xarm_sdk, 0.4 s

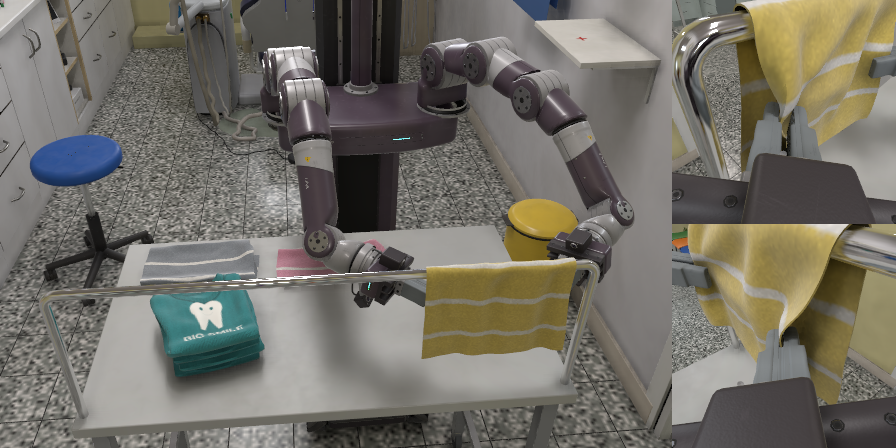R 715 33 992, 58 80 -17, 82 -57 11, 2. L 716 222 999, 67 -72 -16, -74 -66 -13, 10. Base. Camera 1493 -202 1696, -82 7 -57, 9 100 -1
right.set_servo_cartesian([715.4, 33.3, 991.6, 146.2, -78.1, 88.5])
right.set_gripper_position(18)
left.set_servo_cartesian([716.4, 222.0, 998.7, -140.1, -78.2, -87.6])
left.set_gripper_position(91)
base.move(0.0, 0.0, 0.0)

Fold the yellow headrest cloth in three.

right.set_servo_cartesian([681.4, 31.4, 1010.4, 146.5, -77.3, 89.3])
right.set_gripper_position(0)
left.set_servo_cartesian([679.9, 224.3, 1017.8, -139.8, -77.6, -88.8])
left.set_gripper_position(54)
base.move(0.0, 0.2, 0.0)
